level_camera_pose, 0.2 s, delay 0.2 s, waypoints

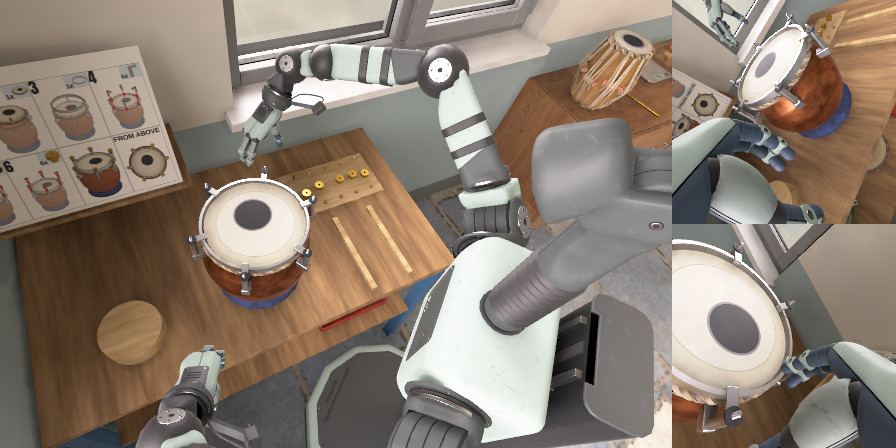R -77 683 623, 1 100 0, -68 0 -73, 78, tips 14 -8 104, 18 85 105, 4 79 106, -8 34 55. L -105 689 131, 3 100 0, 9 0 -100, 43, tips 13 -12 105, 20 -67 105, 5 -67 105, -8 -34 55. Base. Camera 1012, 11 83 54, 99 -13 0
R481671406501600500432500427078t500500500i500500500m500500500r500500500 L474672283503600500509500400043t500500500i500500500m500500500r500500500 B500500500

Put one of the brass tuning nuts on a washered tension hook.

R482671407500600499432500427076t499507501i502496500m501503499r500500499 L474672283503600500508500400043m500499500
